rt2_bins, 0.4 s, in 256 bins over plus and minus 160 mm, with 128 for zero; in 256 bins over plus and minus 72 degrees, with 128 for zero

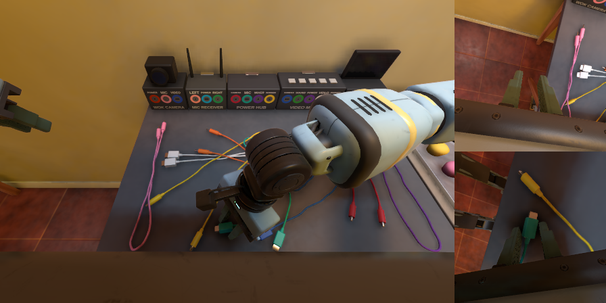R 287 -4 18, -18 30 -94, 85 53 0, 29. L 419 348 186, 35 0 -94, 1 -100 0, 25. Base. Head 0 55. Camera 194 0 428, 57 0 -82, 0 -100 0

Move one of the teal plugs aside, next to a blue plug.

0 132 121 150 128 128 128 191 128 128 128 128 128 128 197 128 128 128 128 128
